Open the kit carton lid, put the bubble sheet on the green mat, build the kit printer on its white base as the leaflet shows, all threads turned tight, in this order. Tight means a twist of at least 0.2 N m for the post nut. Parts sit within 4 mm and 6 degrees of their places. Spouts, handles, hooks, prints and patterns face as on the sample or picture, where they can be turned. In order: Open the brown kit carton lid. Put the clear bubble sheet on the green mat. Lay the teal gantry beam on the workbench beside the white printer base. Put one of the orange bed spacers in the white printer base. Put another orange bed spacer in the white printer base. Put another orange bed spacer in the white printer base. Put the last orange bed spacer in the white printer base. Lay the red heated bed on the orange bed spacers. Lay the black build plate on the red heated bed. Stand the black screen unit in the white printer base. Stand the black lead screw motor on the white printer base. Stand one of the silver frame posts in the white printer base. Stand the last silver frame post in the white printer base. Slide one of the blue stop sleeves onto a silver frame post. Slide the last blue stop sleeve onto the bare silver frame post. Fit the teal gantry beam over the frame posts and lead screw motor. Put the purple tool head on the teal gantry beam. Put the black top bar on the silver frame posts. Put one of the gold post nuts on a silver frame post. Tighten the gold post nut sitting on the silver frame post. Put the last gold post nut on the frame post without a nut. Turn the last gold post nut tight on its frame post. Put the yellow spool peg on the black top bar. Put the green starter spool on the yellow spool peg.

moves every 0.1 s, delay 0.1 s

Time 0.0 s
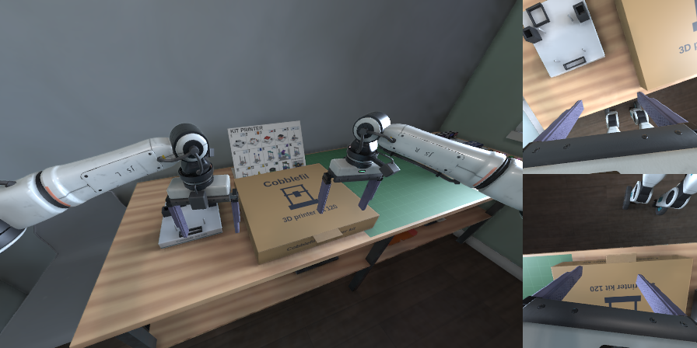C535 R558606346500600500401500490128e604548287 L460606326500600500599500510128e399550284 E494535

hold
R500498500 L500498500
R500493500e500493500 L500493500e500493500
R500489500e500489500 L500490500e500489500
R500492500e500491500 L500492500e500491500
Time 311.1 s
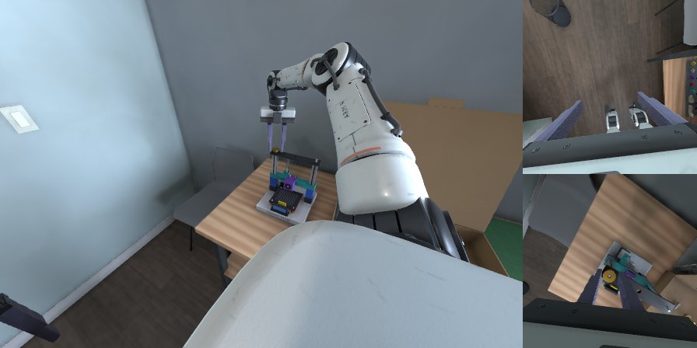C535 R511590417500600500599500510038e535513347 L394607257500600500550500587128e392550182 E440534

R500500500500448500500
R500500500500448500500
R500500500500448500500
R500500500499448500500
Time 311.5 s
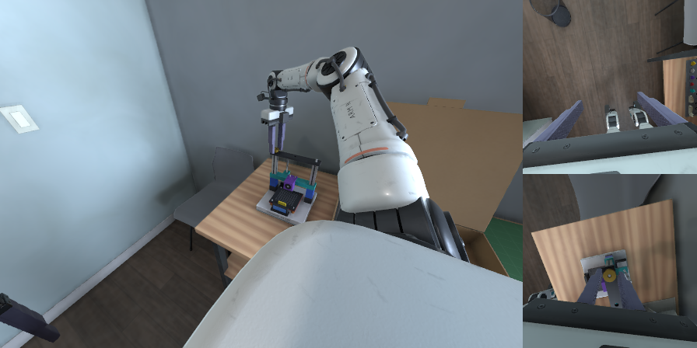C535 R511590417500600501562499579038e537515347 L394607257500600500550500587128e392550182 E440534

R500500500499448500500
R500500500500452500500
R500500500500470500500
R500500500
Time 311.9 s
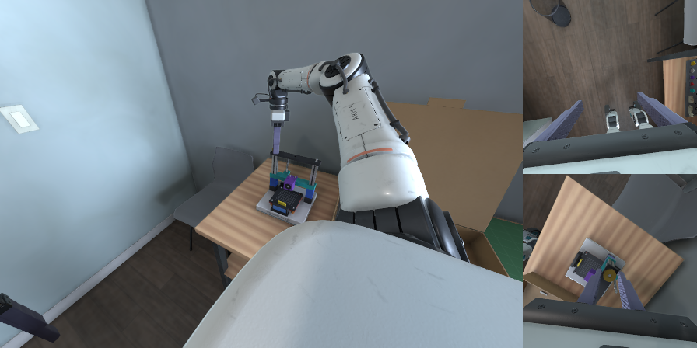C535 R511590417500600500499500600038e538516348 L394607257500600500550500587128e392550182 E440534

R500500500500499500500
R500500500500500500480
R500500500
hold
hold
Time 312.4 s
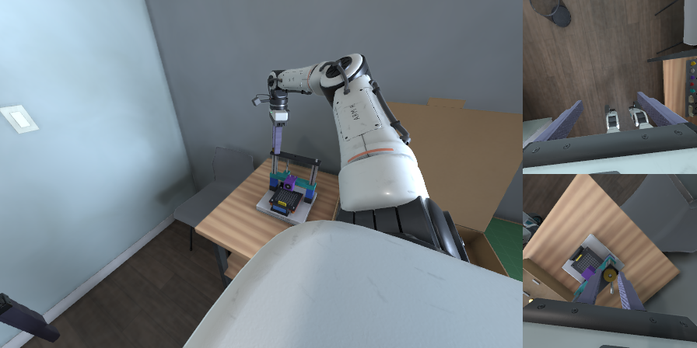C535 R511590417500600500490500599038e538517348 L394607257500600500550500587128e392550182 E440534

hold
hold
hold
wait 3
R500500500500522500500
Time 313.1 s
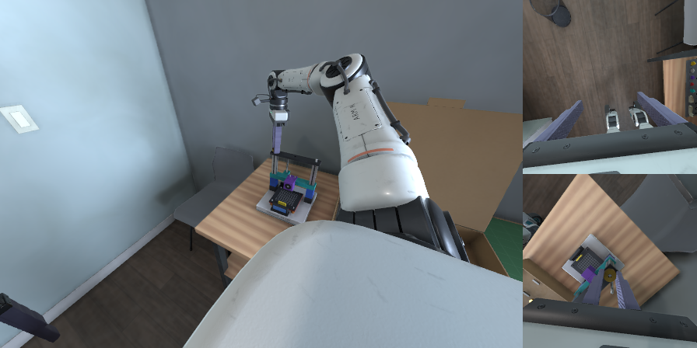C535 R511590417500600500490500600028e538517348 L394607257500600500550500587128e392550182 E440534

R500500500500545500500
R500500500500553500500
R500500500500551500500
R500500500500539500500
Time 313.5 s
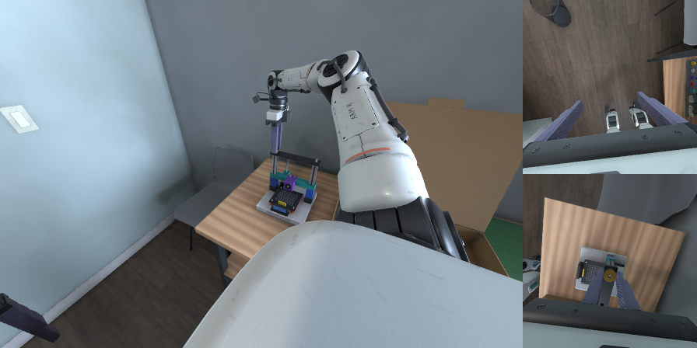C535 R511590417500600500550500587028e537515347 L394607257500600500550500587128e392550182 E440534

R500500500500525500500
R500500500500520500500
R500500500500519500500
R500500500500518500500
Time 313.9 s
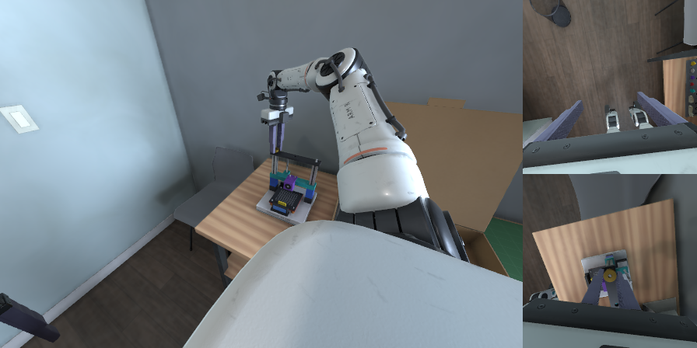C535 R511590417500600500581500559029e536514347 L394607257500600500550500587128e392550182 E440534

R500500501500521500500
R500500501500533500500
R500500500500546500500
R501500500501551500500
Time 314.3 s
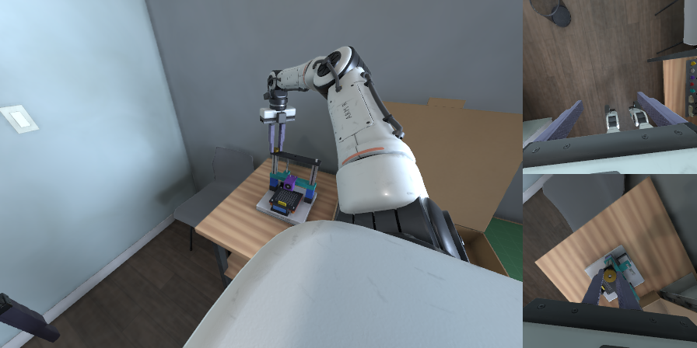C535 R510590418500600500597500523028e535514347 L394607257500600500550500587128e392550182 E440534

R501500500500553500500
R500500500500491500500
hold
hold
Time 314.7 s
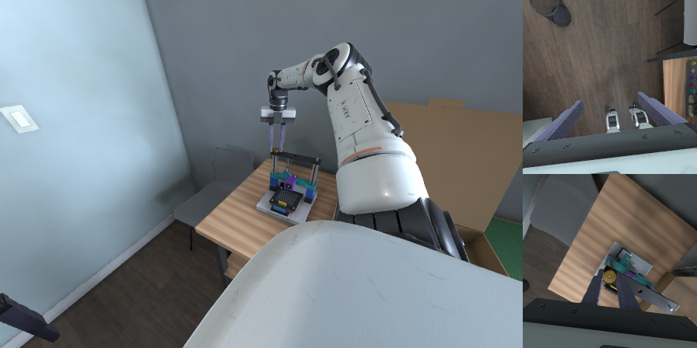C535 R510590417499600500600501503029e534513346 L394607257500600500550500587128e392550182 E440534

hold
hold
R502501500500522499500
R502501500499544499500
R501501499499552499500
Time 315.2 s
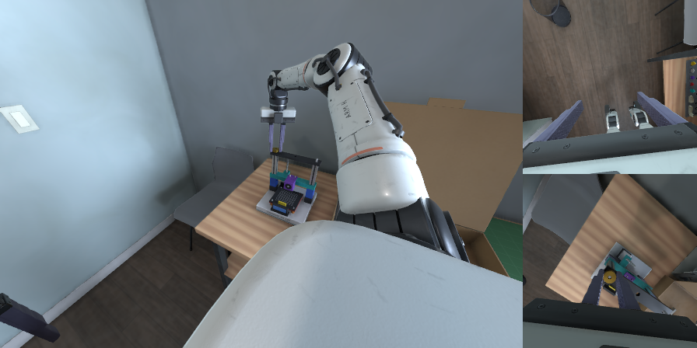C535 R511590418500600500598500481029e533512346 L394607257500600500550500587128e392550182 E440534

R501501500500550499500
R501501500500537499500
R500500500500496500500
hold
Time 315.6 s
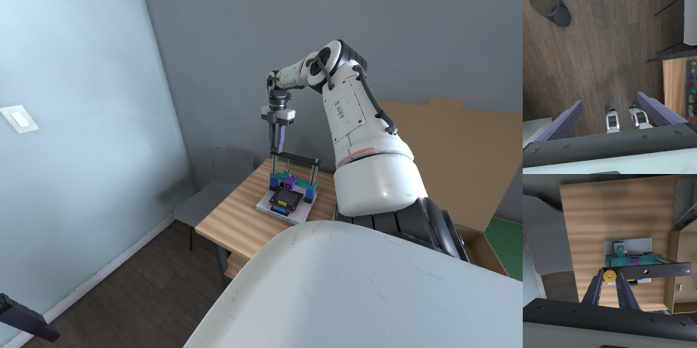C535 R511590418500600500571500430029e531511346 L394607257500600500550500587128e392550182 E440534

hold
hold
hold
R500500500500520500500
R500500499500539500500
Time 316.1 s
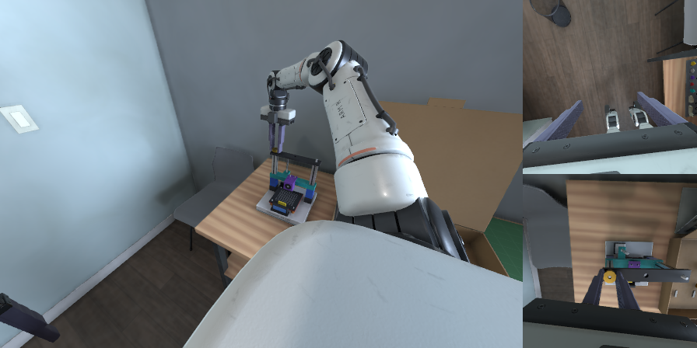C535 R511590418500600500579500438028e531511346 L394607257500600500550500587128e392550182 E440534

R500500500500495500500
hold
hold
hold
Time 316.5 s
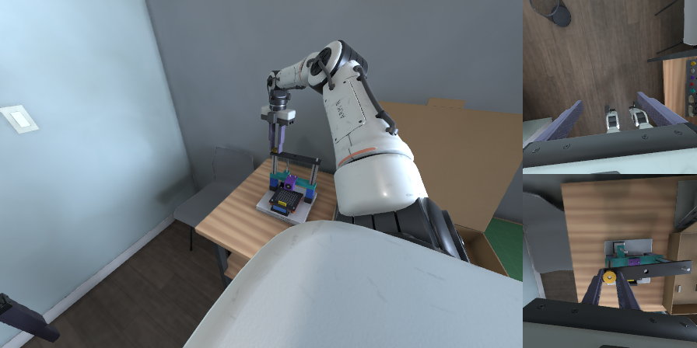C535 R510590418500600500577500436028e531512346 L394607257500600500550500587128e392550182 E440534

hold
R500500500500518500500
R500500500500536500500
R499500499500543500500
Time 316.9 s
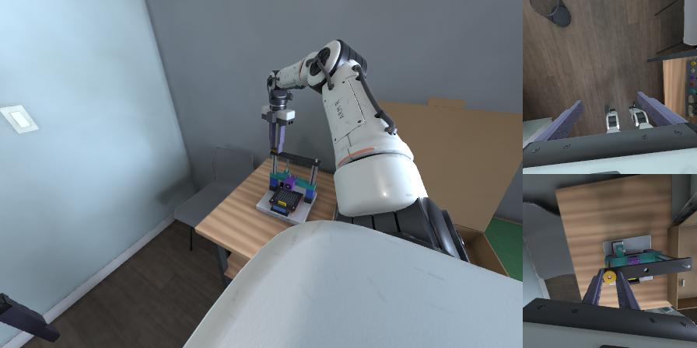C535 R511590418500600500558500418030e530511346 L394607257500600500550500587128e392550182 E440534

R500500500500487500500
hold
hold
hold
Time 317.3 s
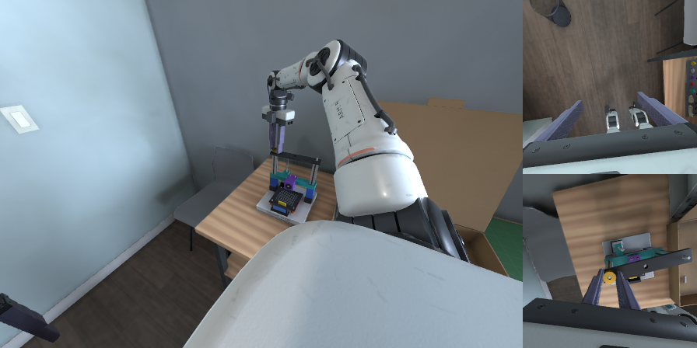C535 R511590417500600500566500425029e531511346 L394607257500600500550500587128e392550182 E440534

hold
R500500500500520500500
R499500500500541500500
R499500500500549500500
R500500500500547499500
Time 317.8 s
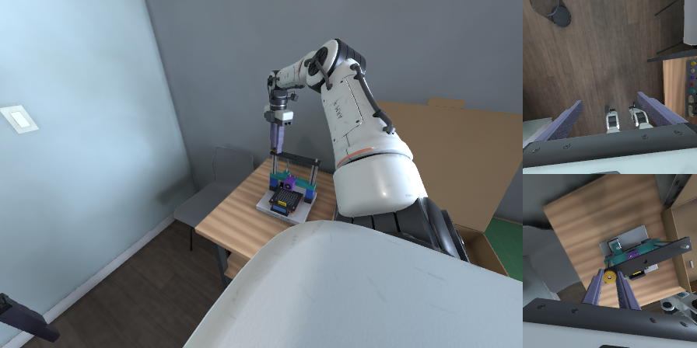C535 R510590417500600500541500409029e530511346 L394607257500600500550500587128e392550182 E440534

R500500500500534500500
R500500500500496500500
hold
R500500500500495500500
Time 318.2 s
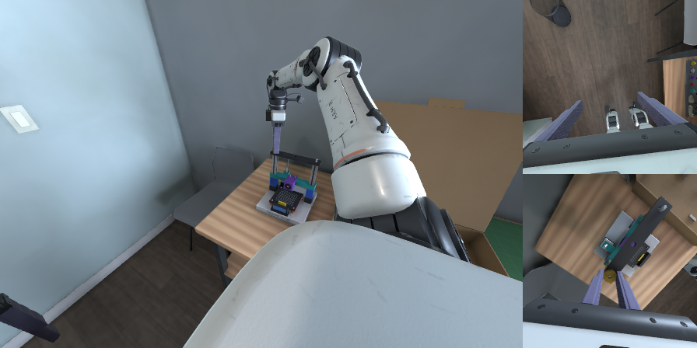C535 R510590418500600500506500400029e528510345 L394607257500600500550500587128e392550182 E440534

R500500500
hold
R500500500500501500500
R500500500500513500500
R500500500500529500500
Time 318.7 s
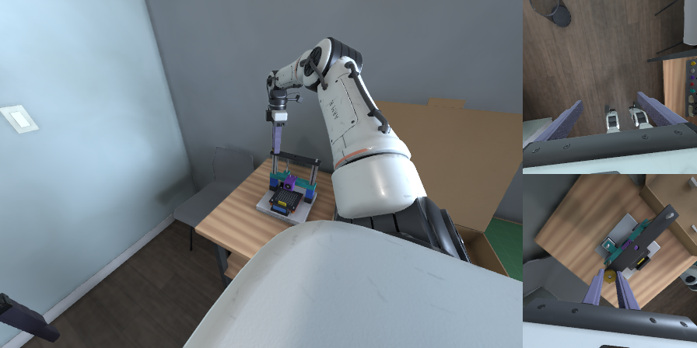C535 R510590418500600500503500400028e528510345 L394607257500600500550500587128e392550182 E440534

R500500500500498500500
hold
hold
hold
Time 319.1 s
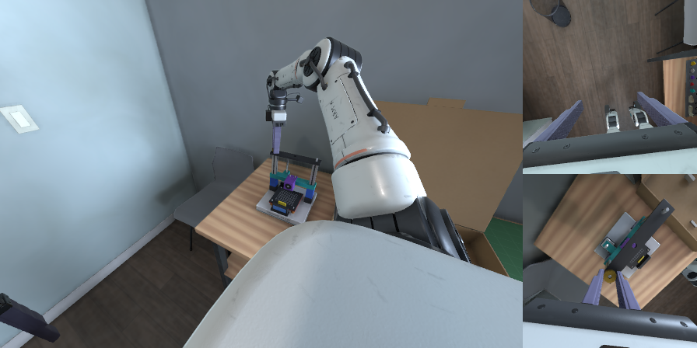C535 R510590417500600500505500400028e528510345 L394607257500600500550500587128e392550182 E440534

hold
R500500500500522500500
R500500500500545500500
R500500500500553500500
R500500500500491500500
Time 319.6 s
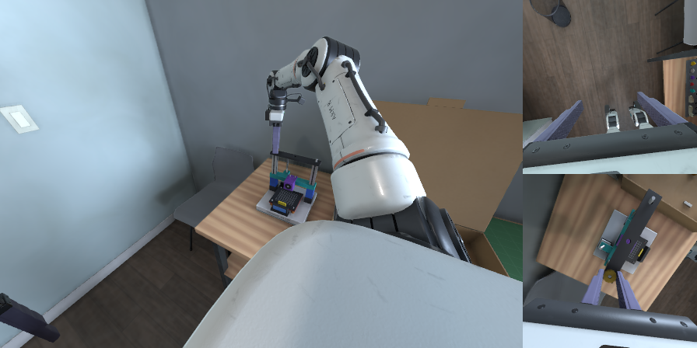C535 R510590417500600500473500404030e526510345 L394607257500600500550500587128e392550182 E440534

hold
hold
hold
hold
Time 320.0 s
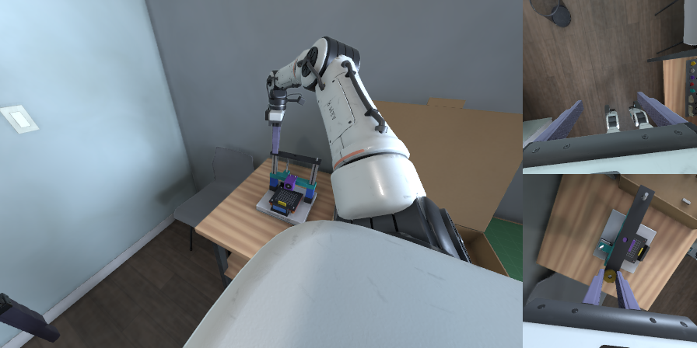C535 R510590417500600500480500402027e527510345 L394607257500600500550500587128e392550182 E440534

R500500500500514500500
R500500500501530500500
R500500500500536500500
R500500500500535500511
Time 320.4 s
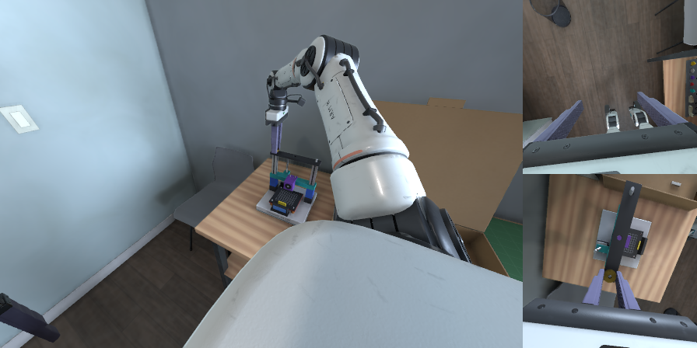C535 R510590417500600501454500411027e526509345 L394607257500600500550500587128e392550182 E440534

R500500500500494500500
hold
hold
hold
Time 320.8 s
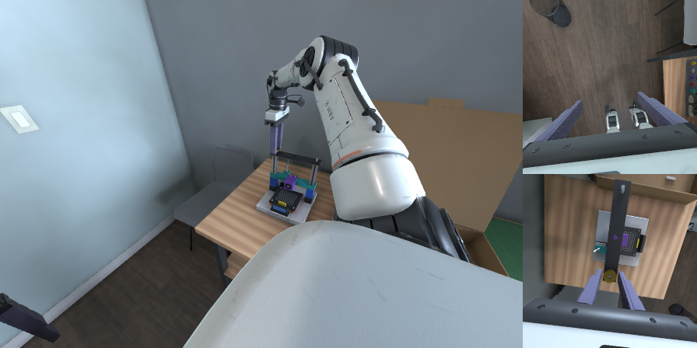C535 R510590417500600500453500412038e526509345 L394607257500600500550500587128e392550182 E440534

hold
R500500500500493500500
R500500500500483500500
R500500500500468500500
R500500500500455500500
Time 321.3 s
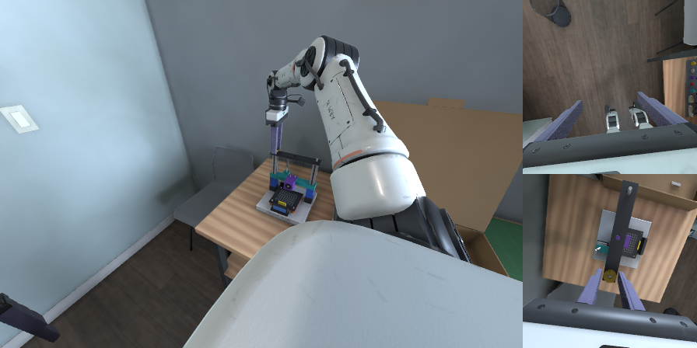C535 R510590417500600500464500407038e526509345 L394607257500600500550500587128e392550182 E440534

R499499500500449500500
R500499500500448500500
R500500500500448500500
R500501500500448500500
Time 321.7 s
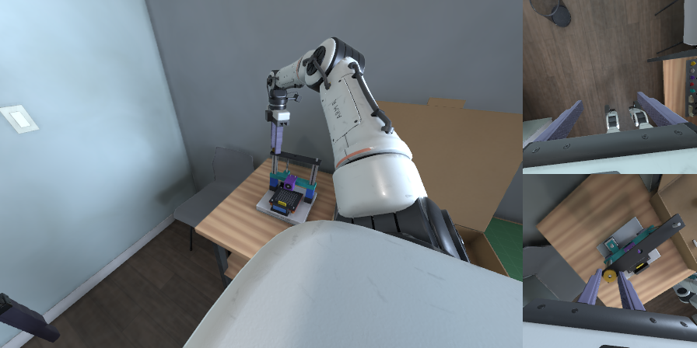C535 R510589417500600500536500407038e530511346 L394607257500600500550500587128e392550182 E440534

R500500500500448500500
R500500500500448500500
R500500500501448500500
R500500500500448500500
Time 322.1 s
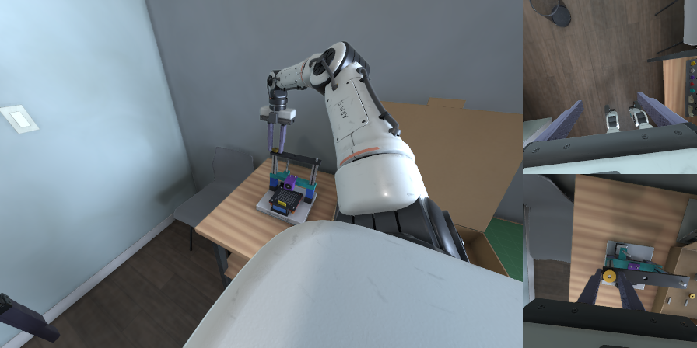C535 R510590417500600500592500461038e533512346 L394607257500600500550500587128e392550182 E440534

R500500500500448500500
R500500500500448500500
R500500500500448500500
R500500500500448499500
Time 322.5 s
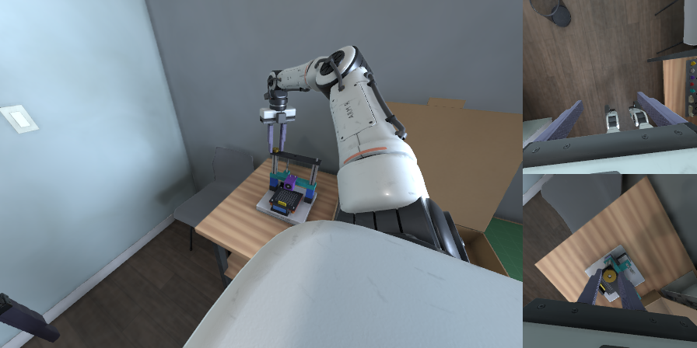C535 R510590417500600500592500539038e536514347 L394607257500600500550500587128e392550182 E440534

R500500500500448499500
R500500500500448500500
R500500500500448500500
R500500500500452500500
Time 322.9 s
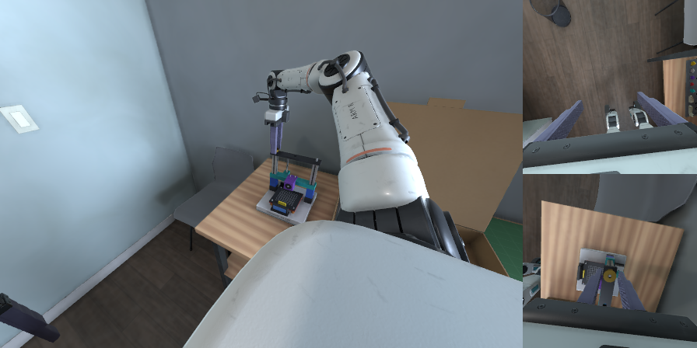C535 R511590417500600501527499596038e539516347 L394607257500600500550500587128e392550182 E440534

R500500500499470500500
hold
R500500500500499500500
R500500500500500500480
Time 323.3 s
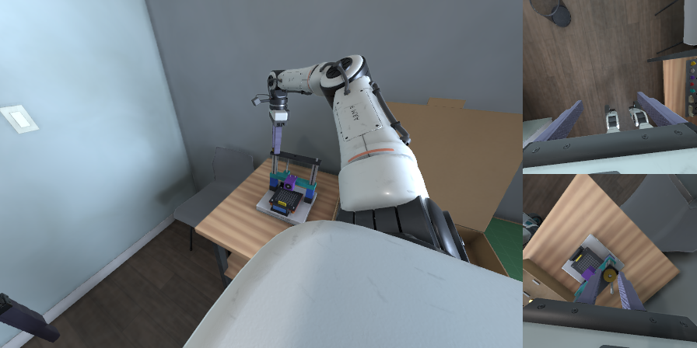C535 R511590417500600500490500600038e539517348 L394607257500600500550500587128e392550182 E440534

R500500500
hold
hold
hold
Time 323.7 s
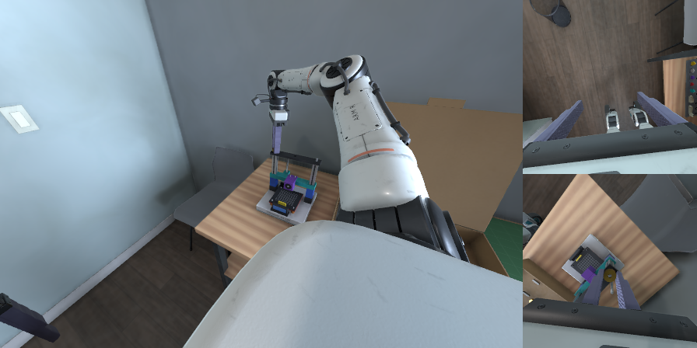C535 R510590417500600500490500600028e538517348 L394607257500600500550500587128e392550182 E440534

hold
R500500500500522500500
R500500500500545500500
R500500500501553500500
R500500500501551500500
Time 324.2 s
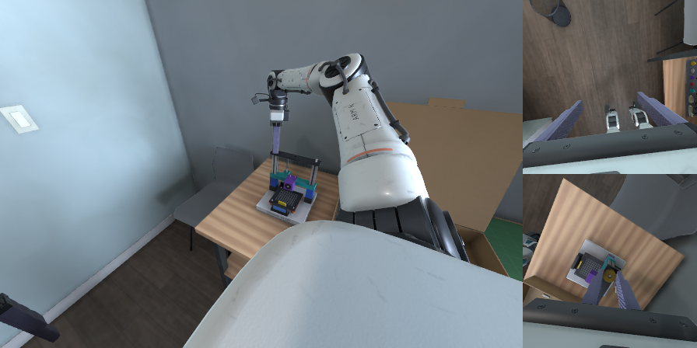C535 R510590417500600500522500597030e538516348 L394607257500600500550500587128e392550182 E440534

R500500500500538500500
R500500501500525500500
R500500500500496500500
hold
